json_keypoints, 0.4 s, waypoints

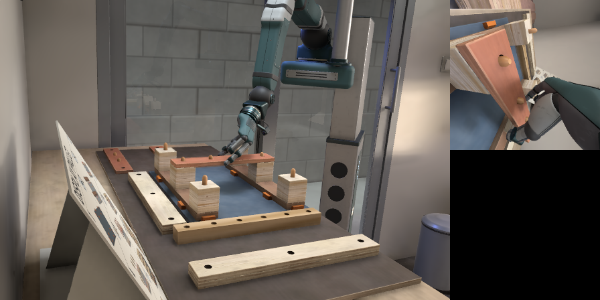R 170 605 113, 56 38 -73, -55 83 1, 48, tips 15 4 125, 15 90 126, 6 44 69. Base. Camera -253 1667 414, 36 -90 -24, -92 -38 5
{"arm": {"points": [101.9, 558.7, 201.1, 188.4, 576.2, 112.9, 151.0, 632.8, 113.6], "thumb": [14.8, 4.2, 124.6], "index": [15.0, 90.1, 125.6], "middle": [6.4, 44.0, 68.5]}, "base": [0.0, 0.0, 0.000]}

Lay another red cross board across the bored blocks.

{"arm": {"points": [115.3, 554.2, 238.0, 199.1, 567.8, 146.8, 164.6, 625.7, 148.6], "thumb": [14.8, 3.7, 124.5], "index": [15.0, 89.8, 125.6], "middle": [6.4, 43.9, 74.3]}}
